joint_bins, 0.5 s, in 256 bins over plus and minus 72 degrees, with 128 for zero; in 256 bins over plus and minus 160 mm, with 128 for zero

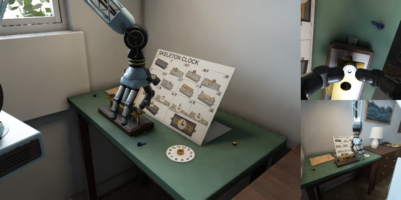R joints -33 35 -59 125 44 45 131, 552 -131 92, 0 1 -100, -99 12 0, 17, tips 0 -23 158, 30 95 176, 0 17 160, -30 94 176. Torso joints 458. Base. Camera -81 -659 494, 74 54 -40, 59 -80 0

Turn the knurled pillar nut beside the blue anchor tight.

138 121 143 128 115 121 80 33 128 121 131 128 128 128 128 138 133 128 128 128 128 128 128 128
